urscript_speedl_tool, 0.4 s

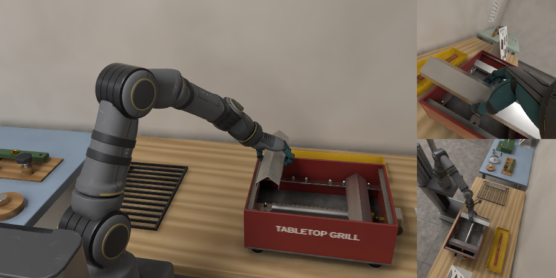R 146 600 1003, 10 91 41, 97 0 -24, 51, tips 13 7 104, 20 71 105, 5 71 105. Base. Camera 1621, -2 47 88, 100 4 0

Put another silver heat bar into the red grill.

speedl(in_tool([-0.043, 0.216, 0.002, 0.00, 0.02, 0.00]), a=5)
rq_move(142)
set_thumb([0.000, 0.000, 0.000])
set_index([0.000, 0.000, 0.000])
set_middle([0.000, 0.000, 0.000])
set_base([0.000, 0.000, 0.000])
